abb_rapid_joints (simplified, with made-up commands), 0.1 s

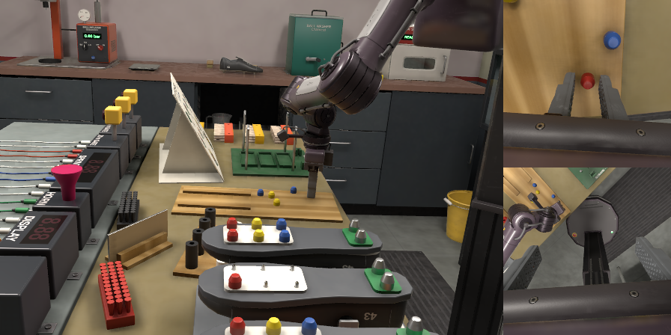R joints 148 11 -101 97 -84 56 174, 376 23 589, 0 0 -100, 0 -100 0, 110. L joints 11 40 -48 100 -70 -54 143, 319 181 25, 0 0 -100, 44 -90 0, 27. Torso joints 937. Base. Camera -238 1269 487, 54 -78 -32, -81 -58 5
T_ROB_R: MoveAbsJ [147.8,11.1,-100.8,97.5,-84.0,55.6,174.1], v10, fine, tool0;
T_ROB_R: g_MoveTo 110.0;
T_ROB_L: MoveAbsJ [11.0,40.2,-48.4,100.4,-69.5,-53.9,143.2], v10, fine, tool0;
T_ROB_L: g_MoveTo 27.3;
Set_torso [937.3];
Set_base [0.0,0.0,0.0];

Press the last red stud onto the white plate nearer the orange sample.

T_ROB_L: MoveAbsJ [10.6,40.2,-48.6,99.7,-67.7,-53.8,142.1], v50, fine, tool0;
Set_base [0.0,0.1,0.0];
